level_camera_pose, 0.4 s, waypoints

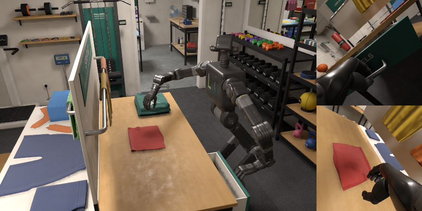R -81 883 1748, -5 100 -5, -62 -7 -78, 41, tips 15 19 124, 21 75 125, 4 74 125, -13 75 122, -27 77 109. L 457 1144 1234, -42 90 -9, 89 43 18, 2, tips 16 -41 123, 21 -58 125, 4 -58 125, -12 -60 122, -27 -57 109. Base. Camera 1837, -2 44 90, 100 3 0
R480721687495600495438493422041t500500500i500500500m500500500r500500500l500500500 L614786559458590491589543518002t500500500i500500500m500500500r500500500l500500500 B500500500

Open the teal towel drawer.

R480721687495600495438493422040 L638786564458590492588543518000t502473486i499515493m500508496r501506498l500502500
